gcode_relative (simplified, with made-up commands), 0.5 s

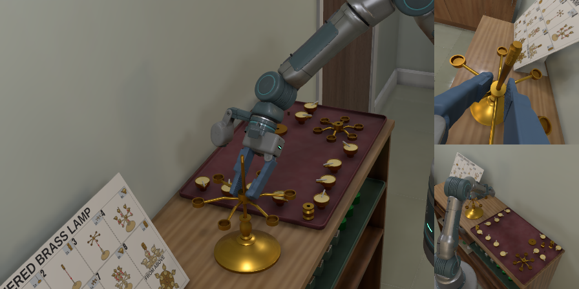R 651 244 1025, 35 62 -70, 87 -49 1, 27. Base. Camera 515 1593 1961, 11 -85 -51, -99 -9 -6

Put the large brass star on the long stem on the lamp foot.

G91 G1 X-0.1 Y0.0 Z-39.3 A0.0 B0.0 C0.0 S0.4
